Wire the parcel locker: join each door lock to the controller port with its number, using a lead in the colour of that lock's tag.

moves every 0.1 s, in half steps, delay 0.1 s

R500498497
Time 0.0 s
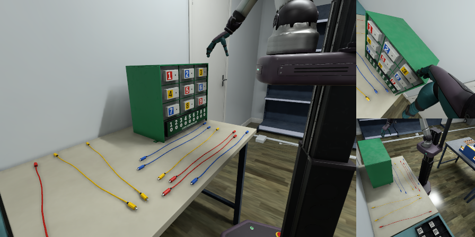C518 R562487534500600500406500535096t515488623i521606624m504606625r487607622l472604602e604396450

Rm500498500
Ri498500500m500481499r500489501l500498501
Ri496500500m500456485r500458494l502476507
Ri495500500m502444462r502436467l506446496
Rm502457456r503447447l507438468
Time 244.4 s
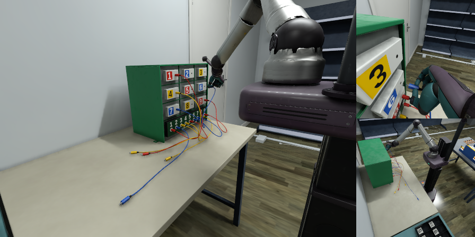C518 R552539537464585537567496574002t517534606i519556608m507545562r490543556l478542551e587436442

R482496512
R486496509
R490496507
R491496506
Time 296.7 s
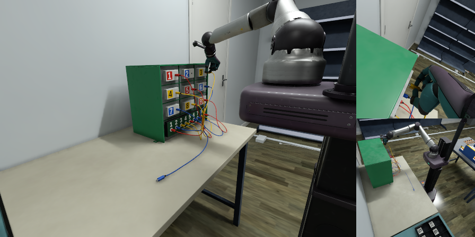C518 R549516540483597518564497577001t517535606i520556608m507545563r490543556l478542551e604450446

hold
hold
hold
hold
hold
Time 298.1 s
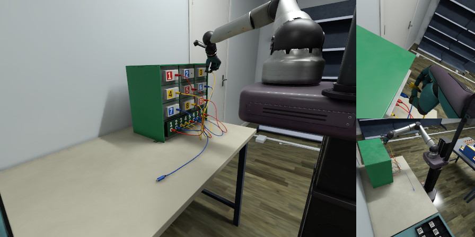C518 R551516539483597518563497577001t519534606i519556608m507545563r490543556l478542551e606449445

hold
R498498496
R495498496
R491498499
R490498503
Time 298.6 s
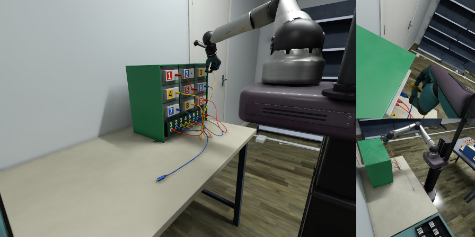C518 R550516539483597518563497577001t519534606i519556608m507545563r490543556l478542551e606449445

R490498503
R492498504
hold
R494498501t501509495i501492495
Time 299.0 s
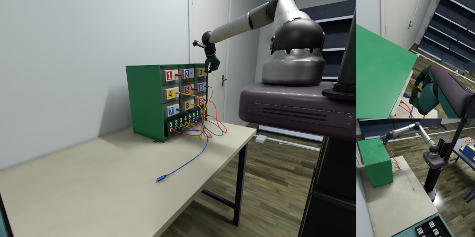C518 R549516539483597518563497577001t519534606i519556608m507545563r490543556l478542551e604449446

Rt502510495i502490494
Rt502512494i502489493
Rt502513493i503487492
Rt502515492i503486491
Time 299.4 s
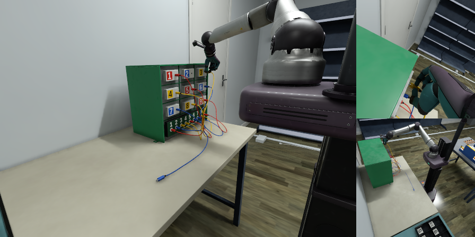C518 R549516540483597518563497577001t518534606i519556608m507545563r490543556l478542551e604449446

Ri503485490
hold
Rt503520487i504481486
Rt504522486i505480485
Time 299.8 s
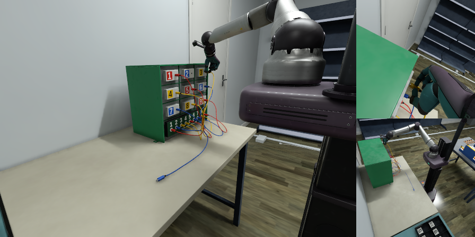C518 R549516540483597518563497577001t518535606i519556608m507545563r490543556l478542551e604449446

R496496499t504523486i505479485
R492496501
R488496503
R485496507
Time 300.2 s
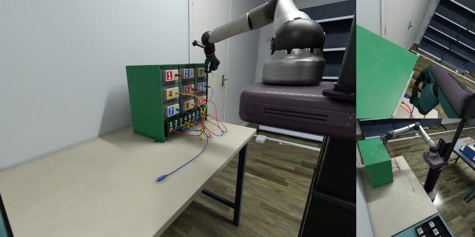C518 R549516540483597518563497577000t518535606i518556609m507545563r490543556l478542551e604449446

R481496509
R480496510
R477496511
R477496511
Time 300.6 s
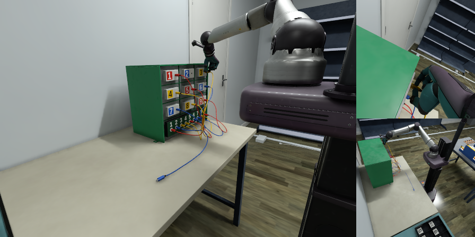C518 R548515541483597518564496577000t517535606i518556609m507545563r490543556l478542551e602450447

R478496506
Rt504522485i505478483
hold
hold
R481498506
